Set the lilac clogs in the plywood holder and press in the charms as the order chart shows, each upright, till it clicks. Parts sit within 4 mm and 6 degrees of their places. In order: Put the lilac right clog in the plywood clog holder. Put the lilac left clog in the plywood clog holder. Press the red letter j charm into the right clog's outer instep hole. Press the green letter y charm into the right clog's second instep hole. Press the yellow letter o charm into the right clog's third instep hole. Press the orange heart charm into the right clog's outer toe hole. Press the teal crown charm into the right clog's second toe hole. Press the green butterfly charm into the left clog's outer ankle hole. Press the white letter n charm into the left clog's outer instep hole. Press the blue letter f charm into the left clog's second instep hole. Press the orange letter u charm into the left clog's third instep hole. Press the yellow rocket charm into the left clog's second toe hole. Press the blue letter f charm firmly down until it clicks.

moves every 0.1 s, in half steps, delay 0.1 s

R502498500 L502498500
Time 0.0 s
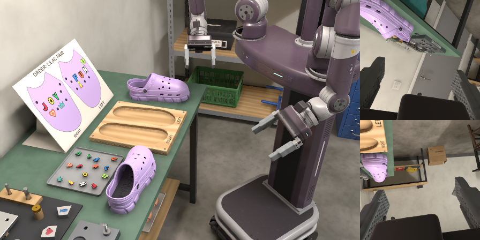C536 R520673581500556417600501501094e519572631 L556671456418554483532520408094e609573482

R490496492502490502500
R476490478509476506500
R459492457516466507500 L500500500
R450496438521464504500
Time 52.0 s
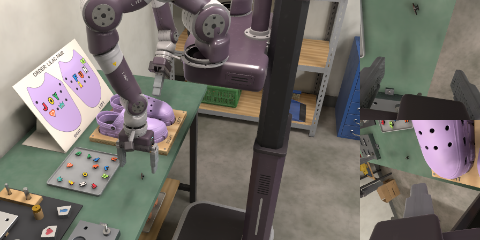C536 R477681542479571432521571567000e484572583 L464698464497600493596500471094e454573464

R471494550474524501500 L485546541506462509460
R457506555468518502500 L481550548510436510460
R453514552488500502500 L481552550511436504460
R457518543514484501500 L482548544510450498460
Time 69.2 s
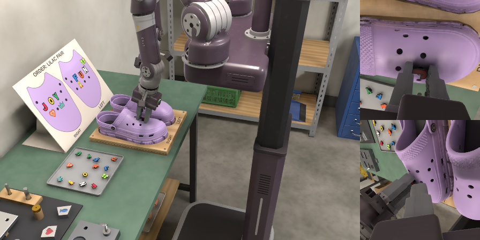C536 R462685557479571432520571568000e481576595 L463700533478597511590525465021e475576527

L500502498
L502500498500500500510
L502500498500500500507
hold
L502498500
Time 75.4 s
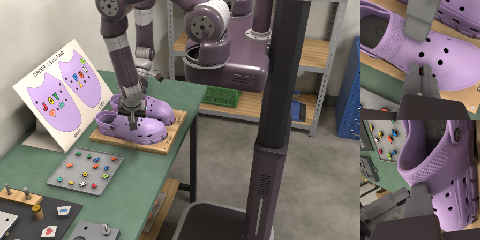C536 R453697540478571433522571567000e476589579 L454699529491587548599513495005e456581502

hold
R494508501 L495508507490496510500
R494514499 L498506509481494518500
L500504510475494521500
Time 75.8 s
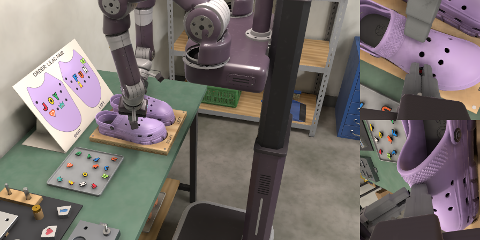C536 R453698540478571433522571567000e476589579 L454699529486589544598517497005e458580503

L502504510477496519500
L497506507490498510500
R494514499 L493508505504500499500
L490508502511502494500
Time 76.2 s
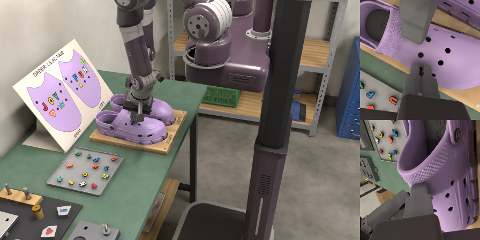C536 R453698540478570432521571567000e476589579 L455699530476591534596527497004e466578512

L486510501511502496500
L484510501515500495500
L482512501519500490500
L482512501515506485500
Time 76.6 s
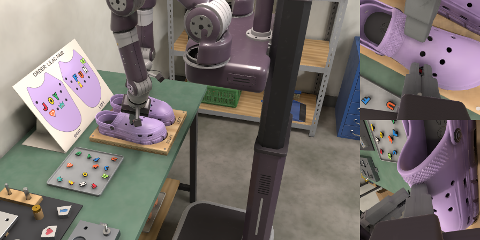C536 R453698540477570432521571567000e476590579 L454699529480588543597523498005e462580506

L484514501511510482500
L486514503508512480500
L488514502509512482500
L490514502506508489500
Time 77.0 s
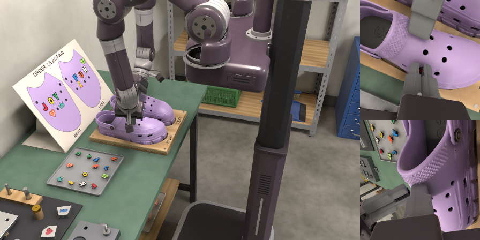C536 R453698540478570432521571567000e476590579 L452700528496586551599509492005e454582499

hold
L493512505
hold
hold
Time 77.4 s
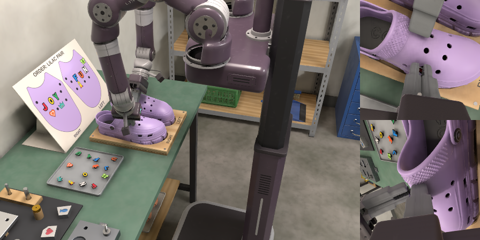C536 R453698540478570432521571567000e476590579 L452700528501585553599506489005e451583496

L495508507493494507500
L498506509490492514500
L500504508489490516500
L500504508488490514500
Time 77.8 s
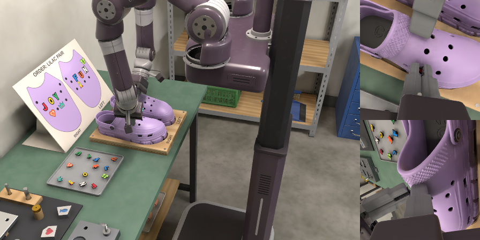C536 R453698540478570432521571567000e476590579 L452700528493586550599512493005e453582498

L499506506495496507500
L497508505504502497500
L493510503508506488500
L490512502509510484500
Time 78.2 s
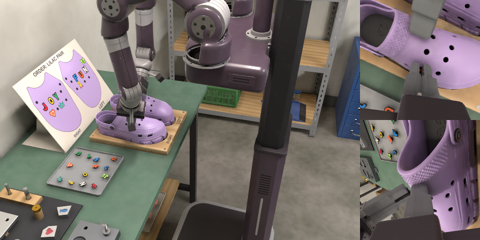C536 R453698540478570432521571567000e476590579 L452700528490587548599515495004e457581501

L488514502509510484500
L486516503510508488500
L489516504507504493500
hold
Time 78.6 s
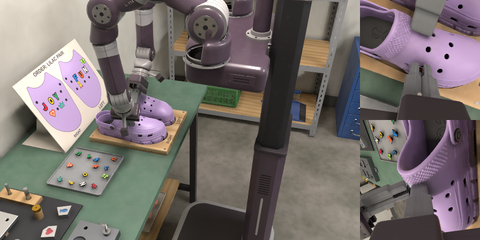C536 R453698540478570432521571567000e476589579 L451701527502584555599505488005e450584496

hold
hold
hold
hold
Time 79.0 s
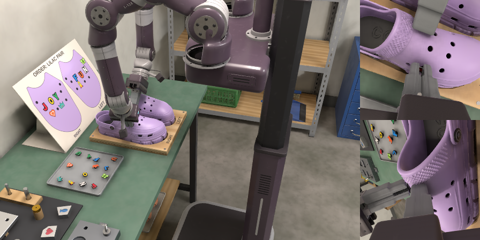C536 R453698540478570432521571567000e476589579 L451701527503583555599504488005e449585495

R494514501 L500508510495488497500
R496514501 L503508514491476494500
L501510518487478498500
R496514501 L501510518487488505500
L499510516491496506500
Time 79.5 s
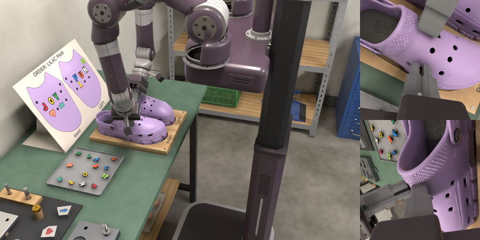C536 R453698540478570433521571567000e476589580 L451701528498586551600502500004e451583498

hold
hold
hold
L497512519500506492500
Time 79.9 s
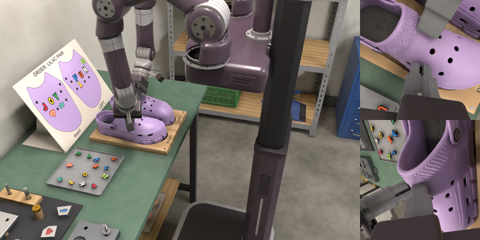C536 R453698540477570433521571567000e476589580 L451701528495589546600504501004e453582501

L498514521499514482500
L500514522498518478500
L500514520497514482500
L502514520501504494500
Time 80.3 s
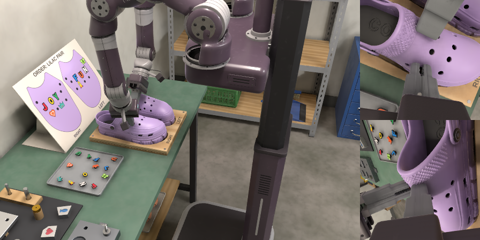C536 R453698540477571433522571567000e476589580 L451701528511590543599492492004e447581503

L501514518505496505500
L501514518508490511500
L501514518507488513500
L499512518507486517500
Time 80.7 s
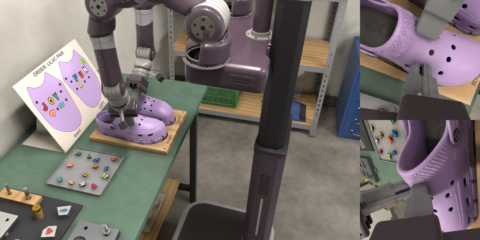C536 R453698540477571433521571567000e476589580 L451701529506590544600496495004e450581503

L499512518510484520500
L499512516507488515500
hold
hold
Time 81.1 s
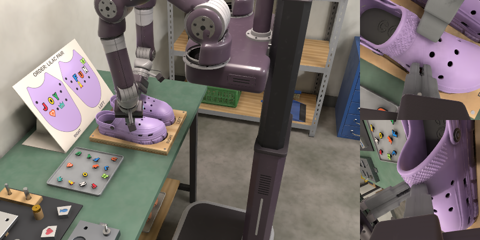C536 R453698540477570433521571567000e476589580 L451701529491588547600508504004e455582502

hold
L499514516501504494500
L497514517500508490500
L497514519497510486500
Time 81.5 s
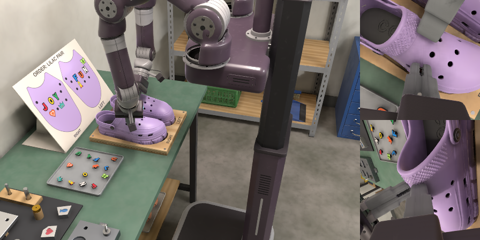C536 R453698540477571433522571567000e476589580 L451701529494588547600505502004e453582502

L497516519497512486500
L497516519499514484500
L499516518503514483500
L500516520511502494500
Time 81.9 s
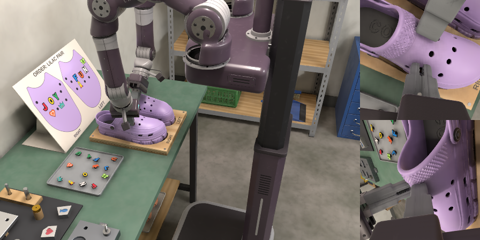C536 R453697540477571433521571567000e476589580 L451701529507589545600495494004e449582502

L500516520518492507500
L497516519522488510500
L497514519523492506500
L497514519526500495500
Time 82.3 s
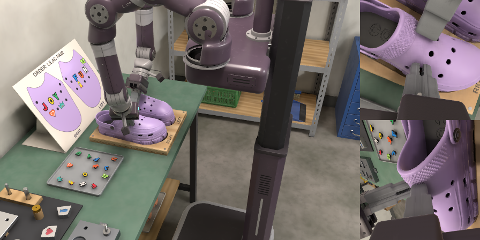C536 R453698540477571433521571567000e476589580 L451702529504582556600498497004e448587496

L497514517526508485500
L499514514530510484500
L498514513531504490500
L498512513520500496500
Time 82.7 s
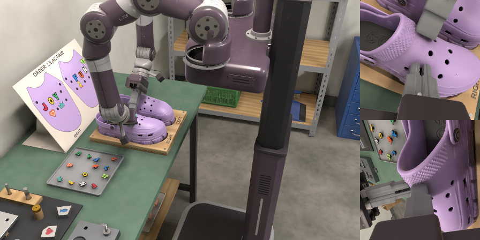C536 R453698540477570433521571567000e476589580 L451702529513569572599491490004e445596486

hold
hold
R501502506 L499502504
R509492513 L497494493500496498500
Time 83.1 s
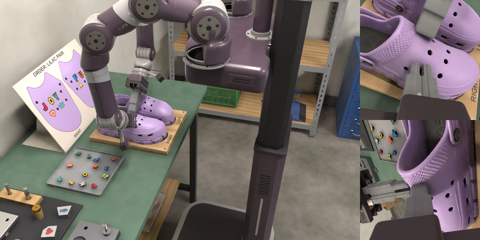C536 R453698540477570433521571567000e476589580 L451702529514564575599490490004e445597485

R515482526500500502500 L488484478497480494500
R522474539500496510524 L480472469490460490528
R536466550497488527500 L479456475481442483500
R544462561496478543500 L475446486471430477500
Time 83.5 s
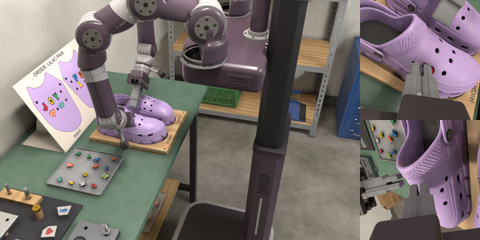C536 R455695545476570433519571567018e477586584 L448699525506566575599486504012e445593481

R549476574500478555500 L466454492464426480500
R552492584503480560500 L453474491461426485500
R553500586516480562500 L448508481461428489500
R553502586530478563500 L444534474462428493500
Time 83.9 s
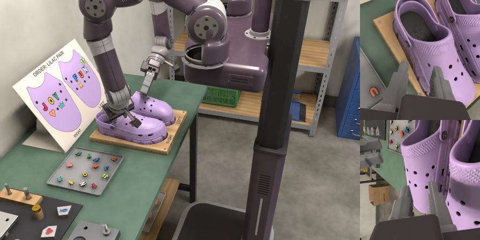C536 R464689560463558428483572567024e487587603 L441690521482582554580480557032e449575490

R555504585546472559500 L445550468464426495500
R555506585557464552500 L445556466466426494500
R547506579561462543500 L445562468469444477500
R542508569557462534500 L441566468474468460500
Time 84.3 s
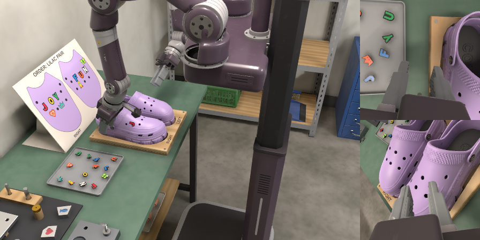C536 R475690578452559436444536575024e502587618 L429699516467592519539494592032e452577503

R530512553548466526500 L441562470482482459500
R520514541538472519500 L446558472488488468500
R510510522522484510500 L459548475494490477500
L472536479495494483500
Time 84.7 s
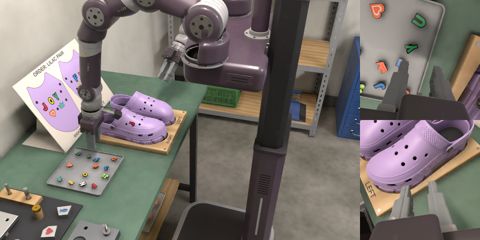C536 R481692591452569446424497564024e511583622 L417712510492600503521499598032e445590502

R504500499e503500493 L486518488
Re503500493 L495506497498498498500
hold
hold
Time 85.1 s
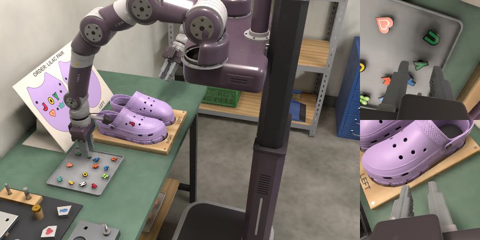C536 R482693592452571448422494562024e512583621 L413717508500600500518500598032e444598500

hold
hold
hold
R501500496 L502498498
hold
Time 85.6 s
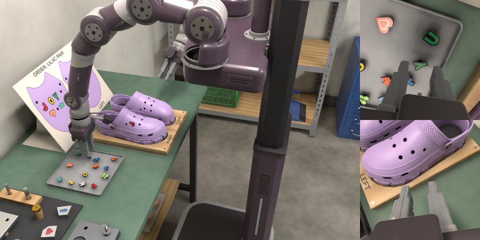C536 R482693592452571448422494562024e512583621 L413717508500600500518500598032e444598500

hold
hold
L500512500
L498526500
L498526500
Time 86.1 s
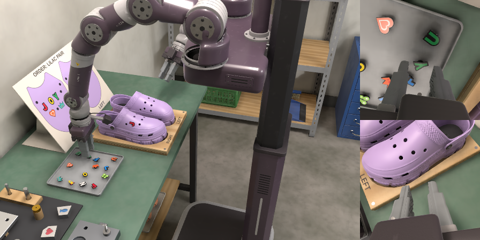C536 R482693591452571447422494562024e511583621 L413718508500600500518500598032e444599500

L500518500
L502512500
L502508500
L502504500
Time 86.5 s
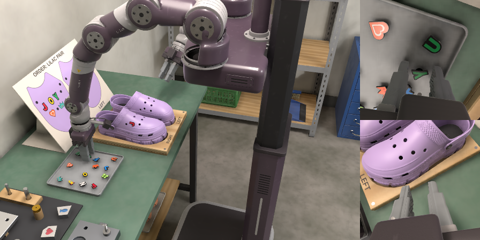C536 R482693591452571448422494562024e512583621 L413723508500600500518500598032e444604500

hold
hold
hold
L500498498502500500468
hold
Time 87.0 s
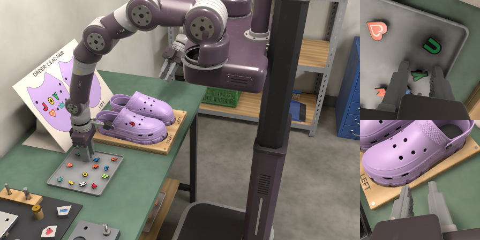C536 R482693591452571447422494562024e512583621 L413723508500600500518500598032e444605500

L502498498500500500500
hold
L509486502500502502500
L518466509501504504500
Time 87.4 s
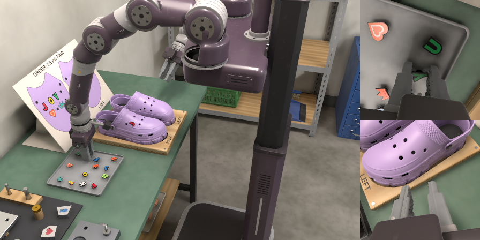C536 R482693591452571447422494562024e512583621 L413723508500600500518500598023e444605500

L532446516503506507500
L547432522504508511500
L553428524505512515500
L554432526505512515500e546426516
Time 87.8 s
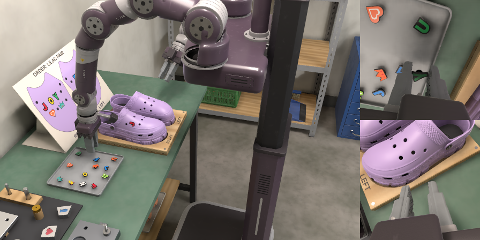C536 R482693591453571447422494562024e511583621 L419714511494600502522499598023e446592503

L552436525505514515500e576442504
L556438526501534514500e591448499
L562438529495560515500e588450504
L563444531488582512500
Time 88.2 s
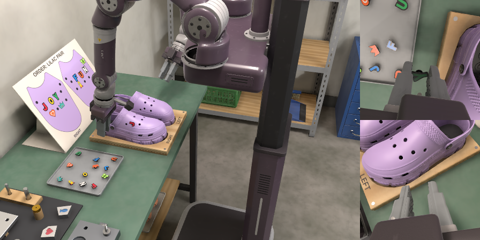C536 R482693591452570447422494562024e511583621 L431698517481598507541501591023e463575505

L563454533481596510500
L564470535479600506500
L566484534481602506500
L567498532483602507500
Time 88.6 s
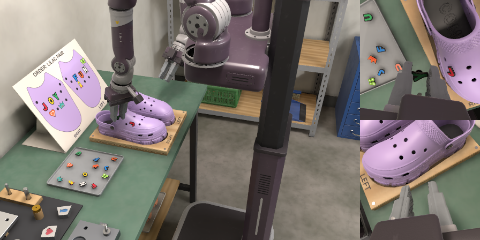C536 R482693591452571447422494562024e511583621 L443690523479598508584514552023e467567512

L567506530483602509500
L564518527483600509500
L557530522484596511500
L548530519486586511500
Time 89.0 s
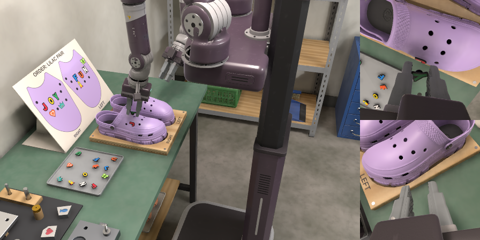C536 R482693591452571448422494562024e511583621 L458693531479597509593523472023e473569524

L539520521487572509500
L525510514493546505500
hold
hold
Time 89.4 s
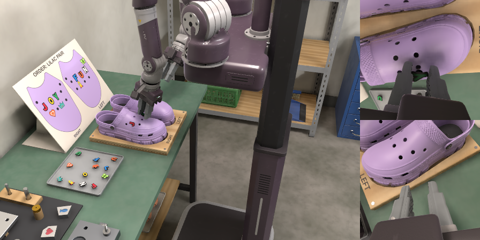C536 R482693592452571447422494562024e511583621 L464697535478597511572524434023e477572529

hold
hold
L502498500
L500502498
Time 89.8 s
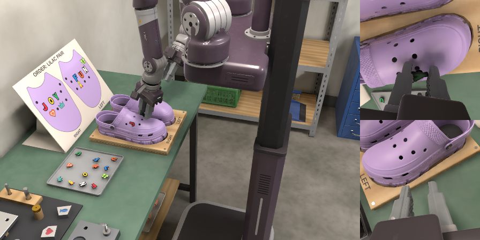C536 R482693591452571447422494562024e511583621 L465697535478597511571524434023e476572529

L493508495502496500500
L489514494
L491514496500496500500
L496512499
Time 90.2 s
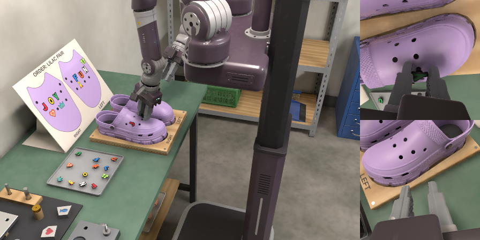C536 R482693592452571447422494562024e511583621 L463699534478597512572524435023e475574528

L500510500
L500506500
hold
hold
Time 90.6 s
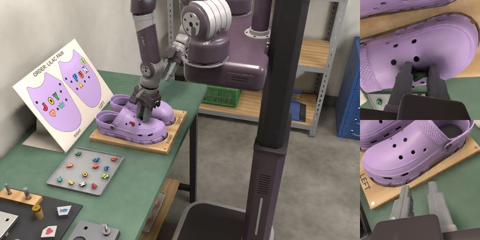C536 R482693592452571447422494562024e511583621 L462701535478597511573524436023e475576529

L500502498
L498506498
hold
hold
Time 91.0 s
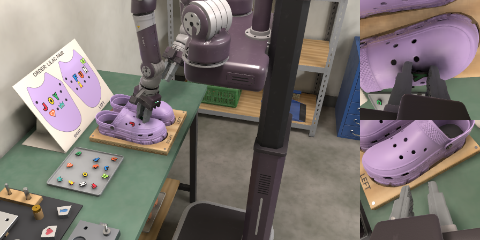C536 R482693592452570447422494562024e511583621 L462701535477597511572525436023e475577529

L498506498502500498500
hold
hold
L500504498
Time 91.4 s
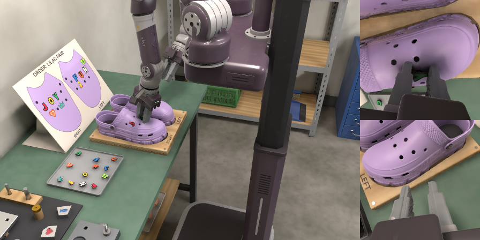C536 R482693591452571447422494562024e511583621 L462701535477597512572525436023e474577529

L500500498500500500510
L500500498502500500507
hold
hold
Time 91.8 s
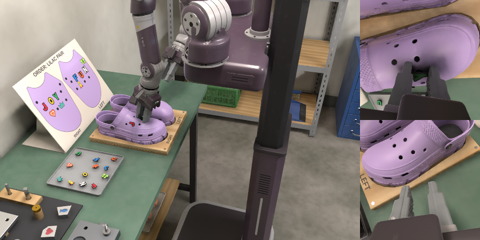C536 R482693592452571447422494562024e511583621 L462701535477597513572525436023e474577528

hold
hold
hold
L503492495
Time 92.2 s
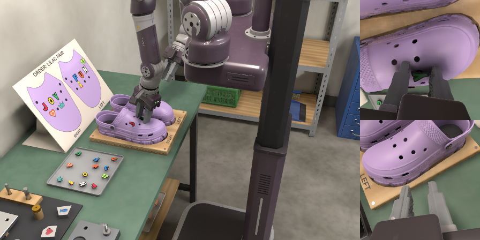C536 R482693592452571447422494562024e511583621 L462701535477597513572525436030e474577528

L505484495500496498500
L505484495504476497500
L504492497509456494500
L502496498513446493500
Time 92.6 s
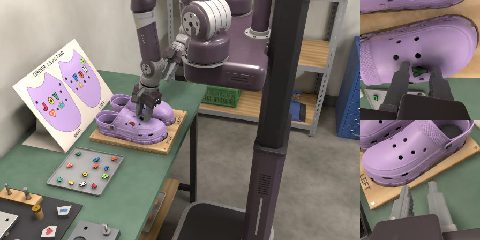C536 R482693592452571447422494562024e511583621 L463699534478597512582525449030e475574528

L502496498511446494500
L502498498507466497500
hold
L502500498500498500500
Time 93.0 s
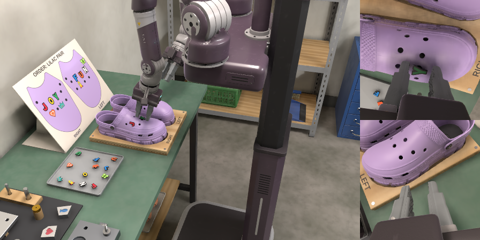C536 R482693592452571447422494562024e511583621 L463698535477597512593525473030e476574528

hold
hold
L501498496498502500478
hold
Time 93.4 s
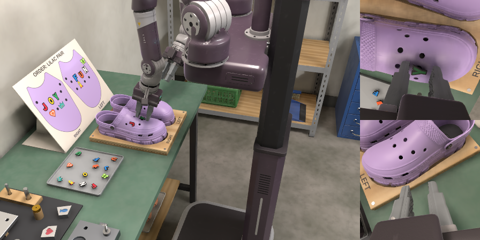C536 R482693592452571447422494562024e511583621 L463698534477597511593525473030e476574528

hold
L500500498
L500502498
L500504498
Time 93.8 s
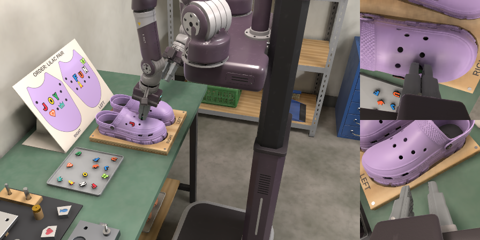C536 R482693592452571447422494562024e511583621 L463698534477597511593525472006e476574528

L500506498
L500506498
hold
hold
